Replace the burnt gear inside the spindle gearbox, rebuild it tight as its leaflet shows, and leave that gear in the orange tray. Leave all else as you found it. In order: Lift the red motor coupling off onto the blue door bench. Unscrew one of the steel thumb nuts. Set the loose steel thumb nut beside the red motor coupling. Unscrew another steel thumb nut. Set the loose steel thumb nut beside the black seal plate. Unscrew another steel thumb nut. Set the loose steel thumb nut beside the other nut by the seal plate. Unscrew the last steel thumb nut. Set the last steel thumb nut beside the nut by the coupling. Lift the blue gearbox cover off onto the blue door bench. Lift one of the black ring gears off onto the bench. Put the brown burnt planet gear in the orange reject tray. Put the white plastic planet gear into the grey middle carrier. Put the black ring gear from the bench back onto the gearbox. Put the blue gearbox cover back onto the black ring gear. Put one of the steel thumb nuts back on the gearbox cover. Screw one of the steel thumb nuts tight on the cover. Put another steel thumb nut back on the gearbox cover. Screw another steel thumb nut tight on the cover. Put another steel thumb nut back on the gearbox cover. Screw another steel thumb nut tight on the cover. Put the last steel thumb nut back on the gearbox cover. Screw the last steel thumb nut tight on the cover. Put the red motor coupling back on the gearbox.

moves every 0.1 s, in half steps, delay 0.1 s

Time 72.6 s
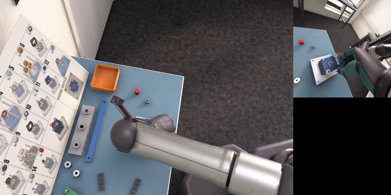C565 R514703316499600501591501541017t515531624i524562626m507563625r490541566l479539560e567627266

R502522500496556499500
hold
hold
hold
hold
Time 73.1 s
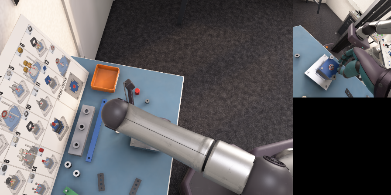C565 R514706316500600500600500501017t515531624i524562626m507563625r490541566l479539560e560633270

R502500500t500505500i500494500m500495500
R502500500498492500500
R502502500500452500500t500505500i500494500m500495500
R502502500500404500500t500501500i500495500m500499500
R502500498500368502500t500505499i499497499m500498499
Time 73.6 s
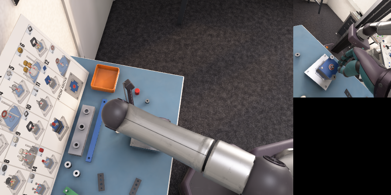C565 R514706316500600499600500507009t515534625i524557626m507559626r490541566l479539560e560632269

R502500498500352500500t501509497i499496498m499496498r500500497l500500497
R502498498500346500500t501510497l501500497
R502498498502344500500e626420513
R502498500502344500500t500509497r500500497l501501497
R504498501502344502500
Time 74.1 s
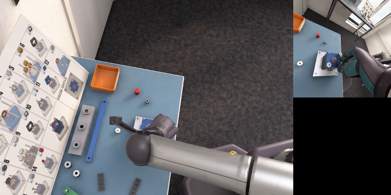C565 R514707316500600499549501587007t516535625i524557626m506558625r490540563l479539557e580619264

R504498501502344502500t499509497r500500497
R504500499502348502500t499509497r500501497l500500498
R504498499502370502500
R504498501502396502500r500501497l500500498
R504498501500416502500
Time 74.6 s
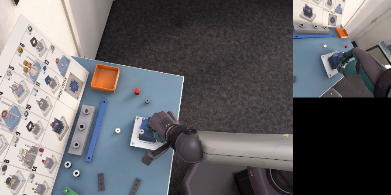C565 R514707316501600499447501585007t516535624i524557626m506558625r490541559l479540553e604607278

R504500503500426502500
R502498502500430502500t499507498r500501498l500501499
R502498502500436502500
R501498504500438502500e511498537
R501498504500440502500
